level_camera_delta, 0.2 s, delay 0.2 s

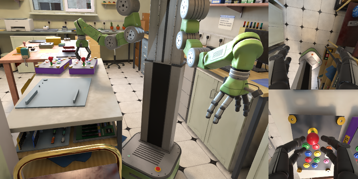R -392 379 1425, -1 100 7, -99 0 -14, 42, tips 18 -29 147, 18 29 147, -18 29 147, -18 -29 147. L 365 355 588, 0 100 0, -93 0 -37, 126, tips 18 74 147, 18 -74 147, -18 -74 147, -18 74 147. Base. Camera 494, 1 41 91, 100 -3 0

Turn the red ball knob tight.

R487500490500396500501t500500500i500500500m500500500r500500500 L500500500500500500500 B500500500
